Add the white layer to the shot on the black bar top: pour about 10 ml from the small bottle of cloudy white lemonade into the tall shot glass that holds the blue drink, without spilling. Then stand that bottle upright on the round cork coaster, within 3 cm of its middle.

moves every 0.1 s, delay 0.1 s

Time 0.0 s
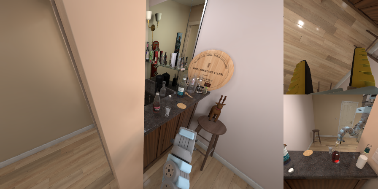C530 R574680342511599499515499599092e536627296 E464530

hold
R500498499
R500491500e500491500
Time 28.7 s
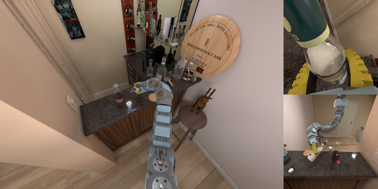C549 R492650396436563543476430568058e535624314 E471549

R524492498490511509500
R524493498490511509500
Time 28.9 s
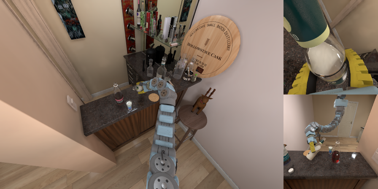C549 R498648396435563543487435575058e540623313 E471549

R523492499490511510500
R523493498490511510500
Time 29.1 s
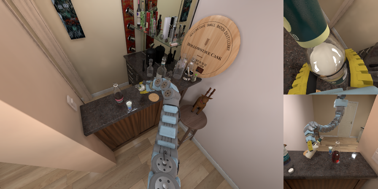C549 R503647396434561544498441581058e544623312 E471549

R524494498490511509500
R524494498490511509500
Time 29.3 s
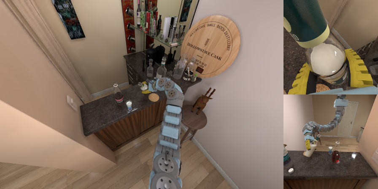C549 R508646395433560545510448585058e547623311 E471549

R523495498490511509500
R522496498490511509500
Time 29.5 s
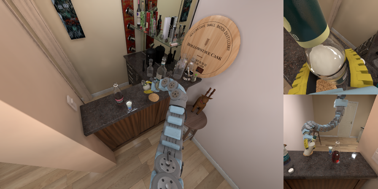C549 R513645394433559546521456587058e551622310 E471549

R521496498490511509500
R520497498490511510500
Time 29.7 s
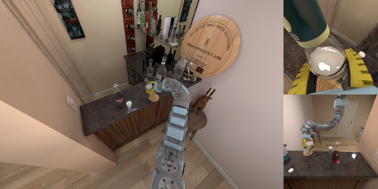C549 R518644394433557547531465588058e554622309 E471549

R518499498490511510500
R516502498490511509500
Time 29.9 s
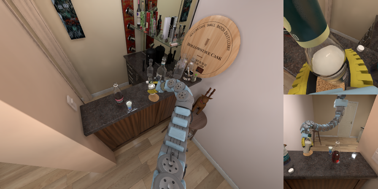C549 R522644393432556548541475588058e557623307 E471549

R514505498490511509500
R510507499492510509500
